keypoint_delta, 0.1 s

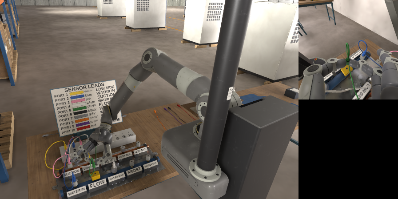R -247 755 783, -18 55 -81, -98 0 22, 6, tips 0 -17 158, 30 93 177, 0 12 161, -30 100 174. Base. Camera 898, 1 45 89, 100 -3 0

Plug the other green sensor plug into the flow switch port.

R500501500495500501506500498t500510494i500501499m500487492r500496501 B500500500
